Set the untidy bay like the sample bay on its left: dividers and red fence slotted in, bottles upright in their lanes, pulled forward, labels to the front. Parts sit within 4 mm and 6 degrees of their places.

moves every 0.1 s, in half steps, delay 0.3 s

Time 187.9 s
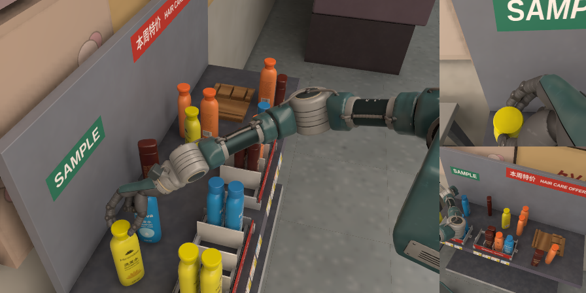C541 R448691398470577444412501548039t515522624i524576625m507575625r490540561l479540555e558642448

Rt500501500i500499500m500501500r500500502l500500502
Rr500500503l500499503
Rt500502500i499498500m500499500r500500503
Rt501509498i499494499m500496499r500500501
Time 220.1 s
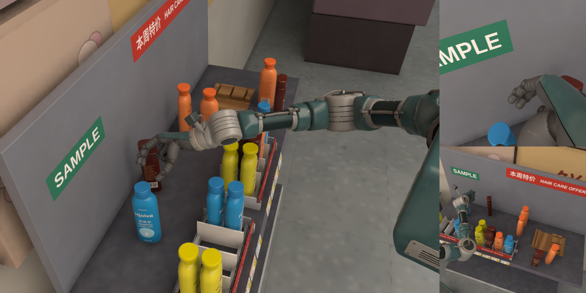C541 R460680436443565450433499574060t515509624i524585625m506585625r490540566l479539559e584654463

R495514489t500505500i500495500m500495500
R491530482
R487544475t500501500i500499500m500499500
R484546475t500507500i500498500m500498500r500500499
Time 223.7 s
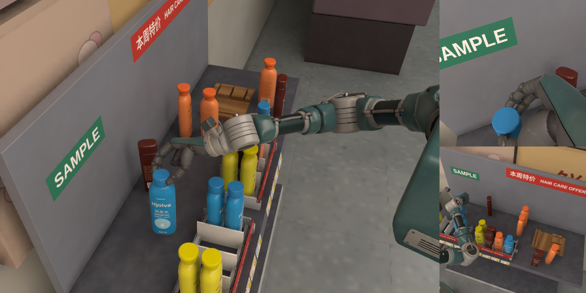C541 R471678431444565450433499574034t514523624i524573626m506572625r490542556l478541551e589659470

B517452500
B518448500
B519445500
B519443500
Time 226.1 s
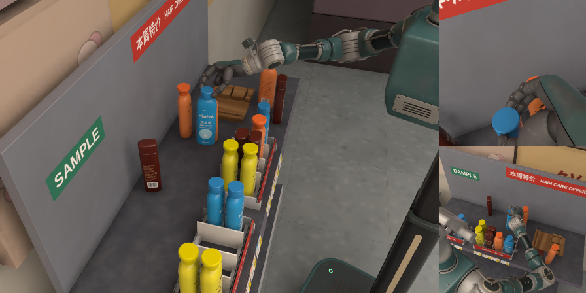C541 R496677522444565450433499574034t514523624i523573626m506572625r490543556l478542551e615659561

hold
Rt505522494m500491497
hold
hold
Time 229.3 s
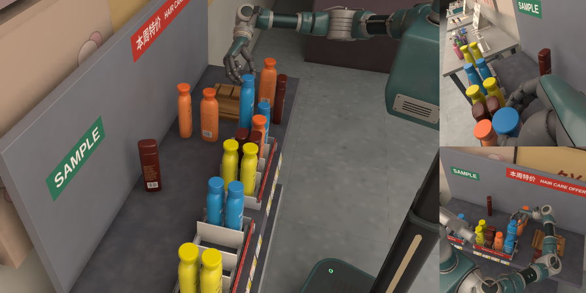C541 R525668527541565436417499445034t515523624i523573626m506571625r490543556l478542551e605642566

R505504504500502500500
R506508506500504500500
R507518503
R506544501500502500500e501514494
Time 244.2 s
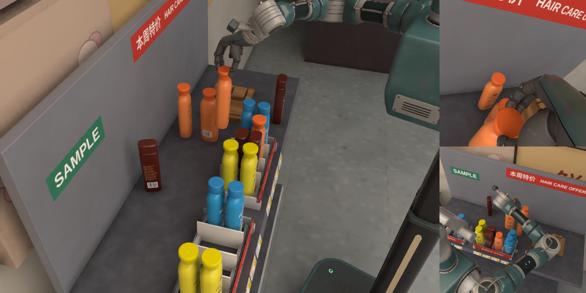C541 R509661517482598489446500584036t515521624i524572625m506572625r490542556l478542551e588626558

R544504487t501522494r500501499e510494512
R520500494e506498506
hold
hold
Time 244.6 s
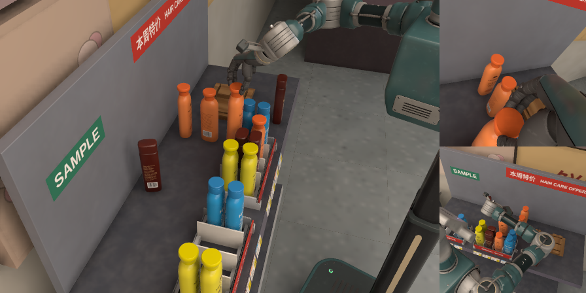C541 R521666509481598490453499588036t515521624i524572625m506572625r490542556l478542551e589625558

hold
R508514495499502498500
R513536494499504498500
R516562492498504497500
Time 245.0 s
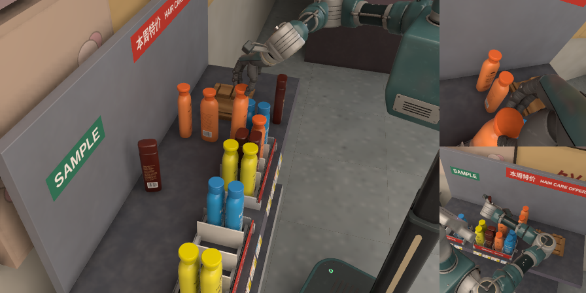C541 R522666509481598490452500588036t515521624i524572625m506572625r490543555l478542551e589625558

R515576493498504497500e511540498
R511584495e510538496
R503578498e510536496
R501556497e507528496
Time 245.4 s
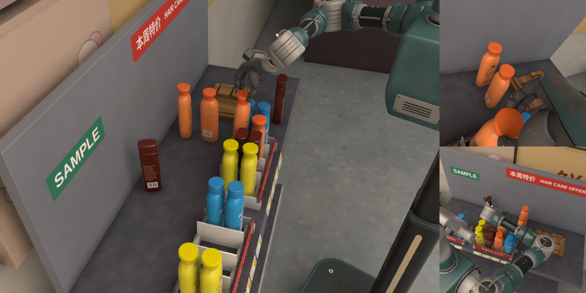C541 R524676508483598489455502589036t514521624i524572625m506572625r490543555l478542551e590632558

R501532497e505518497
R502512496e502506499
hold
hold
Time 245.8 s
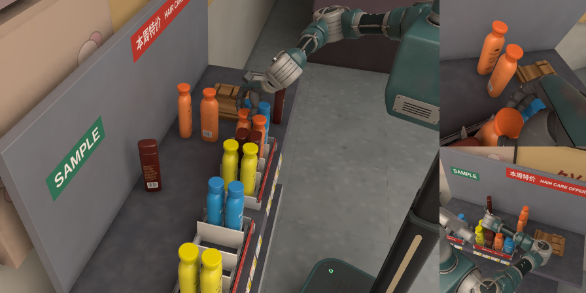C541 R525690508484598489455503589036t514521624i524572625m506572625r490543555l478542551e592638557

hold
R500498496
R498498497
R497498495
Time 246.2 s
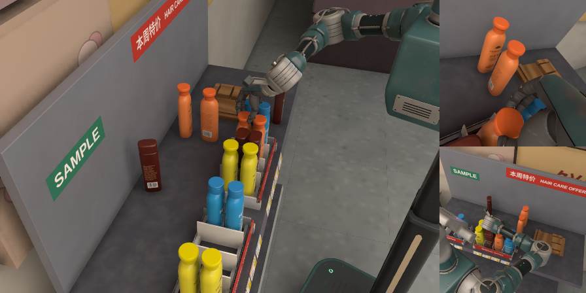C541 R525691508483598489455503589036t514521624i524572625m506572625r490543555l478542551e592638557

hold
R500500496501500497500
R501504497t501517496i499490498m500492497
R501502497500500500500t500506499i500497499m500497499
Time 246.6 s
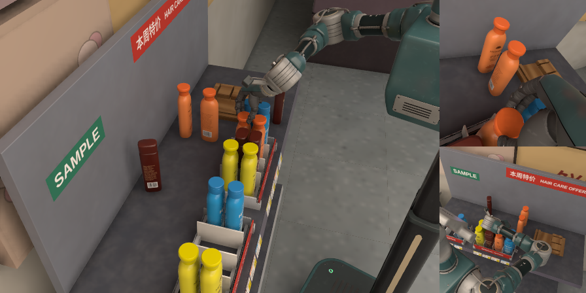C541 R525691507483598489455503589036t514521624i524572625m506572625r490543555l478542551e591638556

R502500496t500499500i500501500m500501500
Rt500499500i500502500m500501500
Rt500499500i500502500m500502500
Rt500498500i500502500m500502500
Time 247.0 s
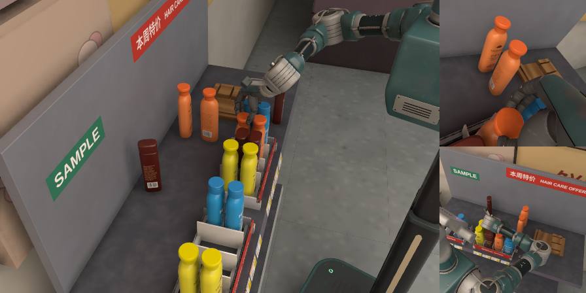C541 R525692507484598489455503589037t514520624i524573625m506572625r490543555l478542551e591639556

Rt500495500i500505500m500506500r500499501l500499501
R501500497t500493500i500506500m500507500r500499502l501497503
Ri500505500r500499505l500499504
Rr500499504l501498504
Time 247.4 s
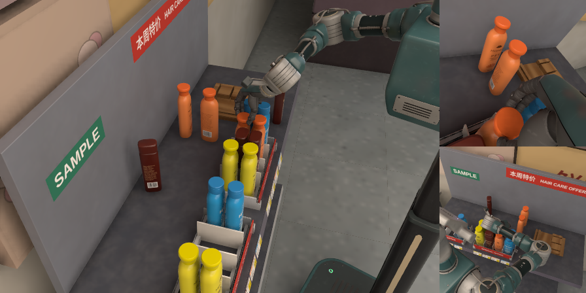C541 R525692507484598489455503589042t514518624i524576625m506575625r490543556l478542551e591639556

Rr500499507l501499505
Rt501500500l501499504
Rr500499505l500500504
Rr500500502l500500502
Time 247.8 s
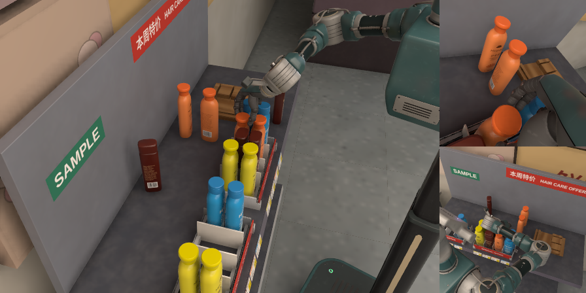C541 R525692507484598489455503589054t514512624i524581625m506581625r490541560l478540555e591639556

Rr500500501
hold
hold
R503478498t500499500i500501500m500501500
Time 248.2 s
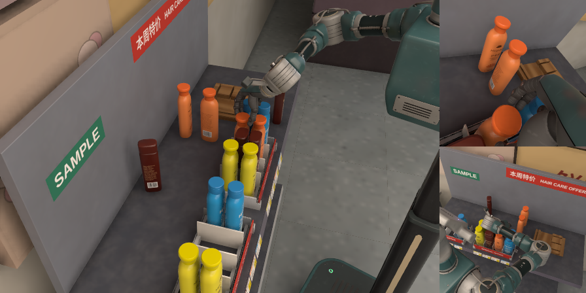C541 R525692507484598489455503589054t515512624i524581625m506581625r490540566l478539559e591639556

R509458499t500497500i500503500m500503500
R521442496t500492500i500508500m500508500
R539440490t500490500i500509500m500510500e502468515
R561444481e500446519
R577450473e495426518
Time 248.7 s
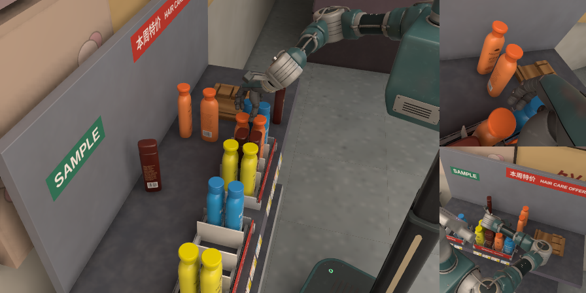C541 R527685507484598489455503589060t515509624i524585626m506585625r490540566l478539559e592636558

R589454468500500500500e490412511
R589456468e489404505
R586456467
R580460469499498498500
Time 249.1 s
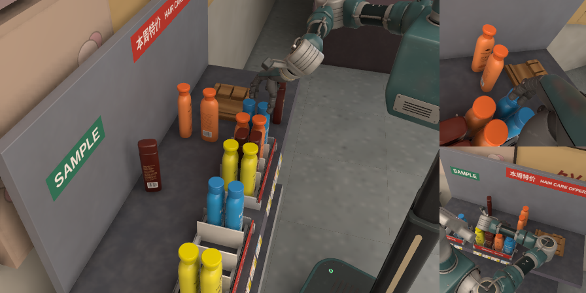C541 R542674503483598489455503589075t515502624i524591625m506592625r490540566l478539559e591622561

R564470474e489394483
R546478483e490374476
R524486490e497426483
hold
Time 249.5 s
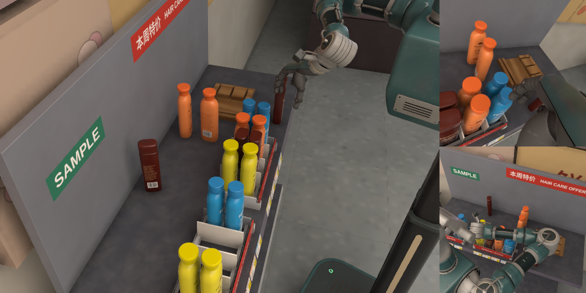C541 R558666498484598488454503589075t515502624i524591625m506592625r490540566l478539559e588607560

hold
hold
hold
hold
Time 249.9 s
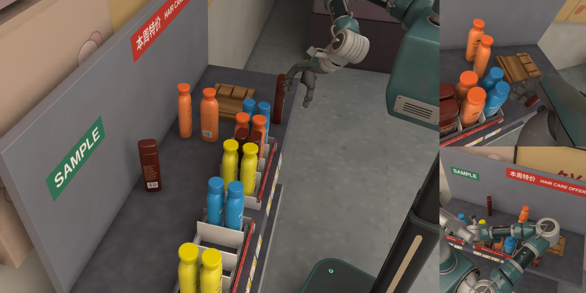C541 R561664497484598489455503589075t515502624i524591625m506592625r490540566l478539559e588598558

R501500494
R501502494
hold
hold
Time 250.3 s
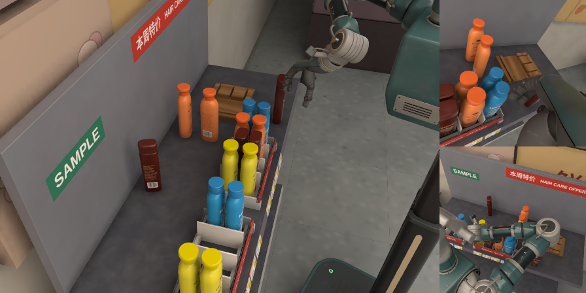C541 R561664497484598489455503589075t515502624i524591625m506592625r490540566l478539559e588598557

hold
hold
hold
hold
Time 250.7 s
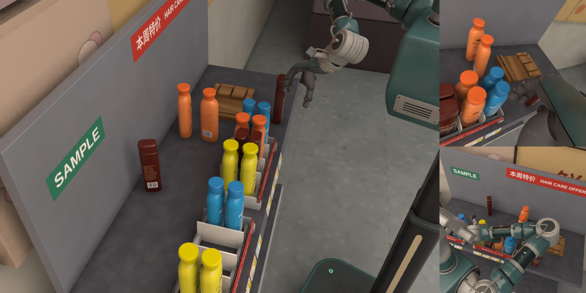C541 R561665497484598489455503589075t515502624i524591625m506592625r490540566l478539559e588598557

hold
hold
hold
hold
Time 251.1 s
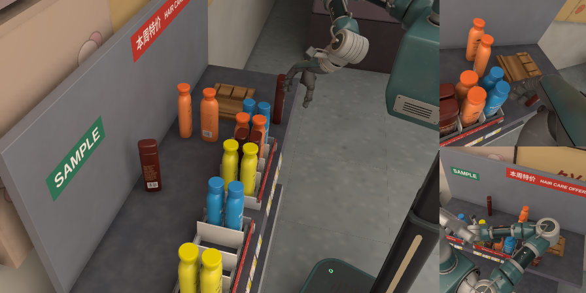C541 R561665497484598489455503589075t515502624i524591625m506592625r490540566l478539559e588598557

hold
hold
hold
hold
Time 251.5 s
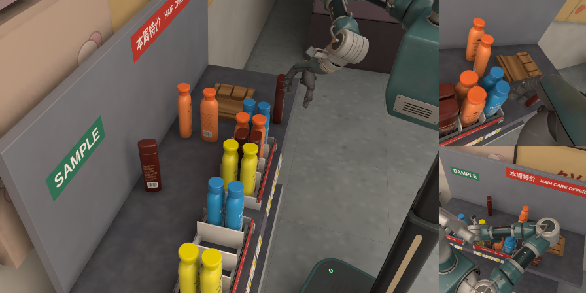C541 R561665497484598489455503589075t515502624i524591625m506592625r490540566l478539559e588598557

done
